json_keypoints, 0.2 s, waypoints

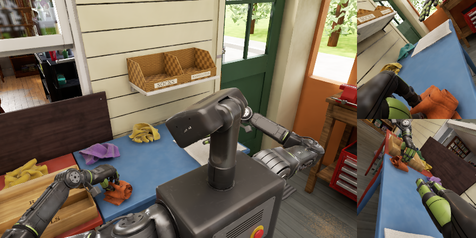R 401 -294 891, 11 30 -95, 38 87 32, 30, tips 55 104 74, 27 143 96, 4 153 102, -18 145 98, -40 123 86. L 461 145 850, 15 -32 -94, -35 87 -35, 4, tips 15 -33 125, 22 -52 126, 9 -52 128, -13 -49 123, -28 -49 109. Base. Camera -309 326 1536, 75 -48 -46, -54 -84 -2
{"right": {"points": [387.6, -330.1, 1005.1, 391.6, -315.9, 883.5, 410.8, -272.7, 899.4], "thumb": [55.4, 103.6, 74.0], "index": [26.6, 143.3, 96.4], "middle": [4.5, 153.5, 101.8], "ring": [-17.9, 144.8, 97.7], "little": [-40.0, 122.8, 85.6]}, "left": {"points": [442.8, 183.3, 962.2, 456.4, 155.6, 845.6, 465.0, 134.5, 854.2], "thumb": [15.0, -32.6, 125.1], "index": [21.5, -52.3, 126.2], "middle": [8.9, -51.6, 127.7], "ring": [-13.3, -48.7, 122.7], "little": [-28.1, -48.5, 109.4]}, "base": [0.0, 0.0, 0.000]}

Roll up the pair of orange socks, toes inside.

{"right": {"points": [388.2, -330.9, 1005.0, 391.9, -316.0, 883.5, 410.7, -273.2, 899.3], "index": [26.7, 143.4, 96.4], "middle": [4.5, 154.0, 102.0], "ring": [-18.0, 144.9, 97.5]}, "left": {"points": [443.3, 182.8, 962.3, 456.9, 153.5, 846.3, 463.7, 136.0, 853.3], "thumb": [19.4, -67.5, 109.6], "index": [19.1, -32.4, 117.1], "middle": [4.7, -37.7, 120.0], "ring": [-12.9, -47.1, 122.0], "little": [-28.0, -48.5, 109.4]}, "base": [0.0, 0.3, 0.000]}
